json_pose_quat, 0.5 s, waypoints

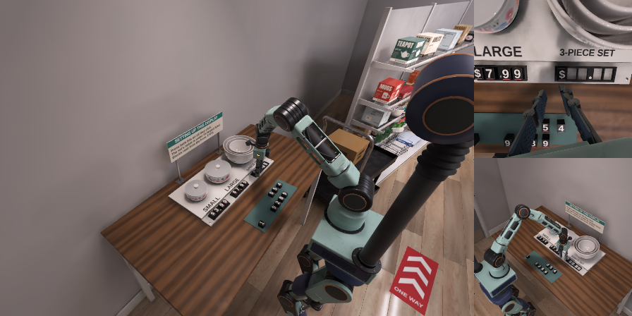R 520 -169 76, 0 0 -100, 27 -96 0, 32. Base. Camera 50 694 944, 46 -63 -62, -81 -59 1
{"arm": {"position": [0.520, -0.169, 0.076], "rotation": [0.000, 0.990, 0.138, 0.002], "gripper": 0.032}, "base": [0.000, 0.000, 0.000]}

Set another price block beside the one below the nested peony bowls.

{"arm": {"position": [0.457, -0.135, 0.074], "rotation": [0.001, 0.937, 0.350, -0.001], "gripper": 0.036}}
